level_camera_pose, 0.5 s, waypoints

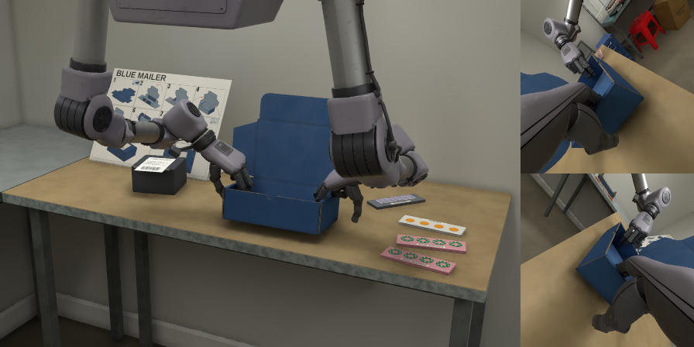R 190 564 1393, 6 97 23, -90 -4 43, 61, tips 15 13 125, 24 88 125, 5 89 125, -11 40 65, -27 38 59. L -62 563 1504, 14 97 19, -90 5 43, 29, tips 15 -25 125, 22 -69 125, 5 -69 125, -11 -40 66, -27 -38 59. Base. Camera 1415, 0 32 95, 100 -1 0
R547641598506597523410496543061t500500500i500500500m500500500r500500500l500500500 L484641626514597519410505543029t500500500i500500500m500500500r500500500l500500500 B500500500

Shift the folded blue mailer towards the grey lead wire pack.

R548644599507597524409496541045t500499500i499485499m500482499r500500502l500500501 L483643627514597520410504543014i499512497m500504498
